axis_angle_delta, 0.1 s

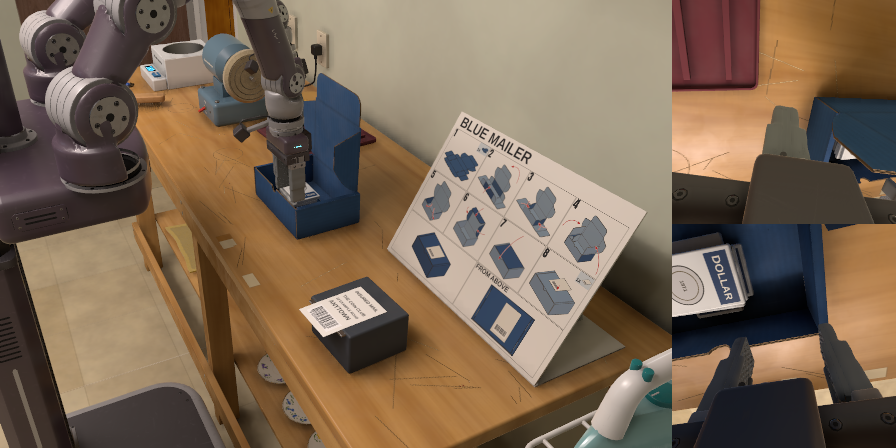R 416 -94 98, 1 -3 -100, 1 -100 3, 60. L 569 186 135, 14 -31 -94, -3 -95 30, 0. Base. Camera -54 -1175 724, 40 76 -52, 88 -47 0

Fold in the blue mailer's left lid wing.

right position: 0.0 0.0 0.0
left position: 1.8 -4.1 -0.1; rotation: 0.45 -0.89 0.08 0.5
base: 0.0 0.0 0.0
